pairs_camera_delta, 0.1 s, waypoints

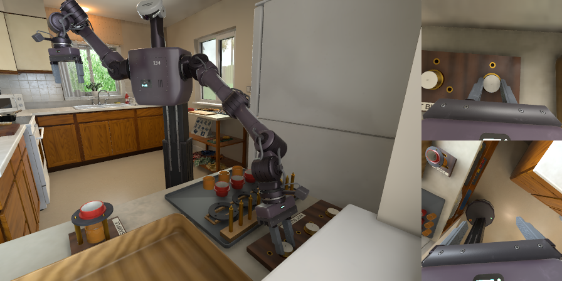R -578 -246 841, 1 96 26, -96 -6 27, 110. L 199 281 550, 22 97 -6, -82 16 -55, 37. Base. Camera 452, -1 -97 -26

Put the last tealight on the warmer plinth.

R: position x=+1 y=+1 z=-1 | L: position x=+0 y=+1 z=+0 rotation rx=+0.0 ry=+0.0 rz=+0.0 grip=+12 | base forward=+0 left=+0 turn_left=-0.1
